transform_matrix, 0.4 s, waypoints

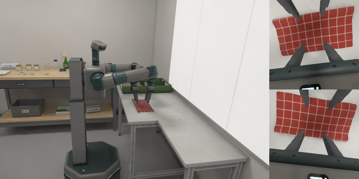R 453 57 837, 18 0 -98, -1 -100 0, 70. L 565 56 836, -18 0 -98, 1 100 0, 70. Base. Camera 43 -1658 1536, 21 93 -31, 98 -21 4
right matrix: 0.984 -0.007 0.176 0.453 -0.007 -1.000 -0.003 0.057 0.176 0.001 -0.984 0.837; gripper: 0.070
left matrix: -0.984 0.008 -0.176 0.565 0.008 1.000 0.001 0.056 0.176 -0.001 -0.984 0.836; gripper: 0.070
base: 0.000 0.000 0.000

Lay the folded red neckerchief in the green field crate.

right matrix: 0.985 -0.006 0.175 0.454 -0.006 -1.000 -0.002 0.057 0.175 0.001 -0.985 0.795
left matrix: -0.984 0.007 -0.177 0.566 0.007 1.000 0.000 0.056 0.177 -0.001 -0.984 0.794
